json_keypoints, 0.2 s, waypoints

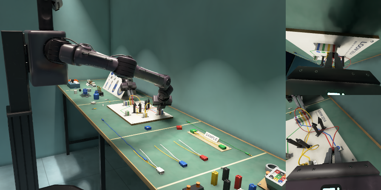R 667 -155 59, 26 66 -71, 92 -38 -2, 7. L 619 138 58, -6 -71 -70, 100 -5 -3, 7. Base. Camera -148 -1388 526, 47 84 -25, 87 -49 2
{"right": {"points": [636.2, -233.5, 144.1, 654.7, -149.5, 59.3, 679.4, -159.8, 58.8]}, "left": {"points": [626.5, 222.6, 142.3, 632.8, 136.9, 57.5, 606.1, 138.4, 58.2]}, "base": [0.0, 0.0, 0.000]}

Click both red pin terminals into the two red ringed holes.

{"right": {"points": [636.9, -233.3, 144.6, 652.0, -147.4, 60.4, 683.2, -160.4, 59.6]}, "left": {"points": [626.3, 223.3, 141.8, 637.7, 137.8, 56.7, 604.0, 139.2, 57.5]}, "base": [0.1, -0.8, -0.001]}
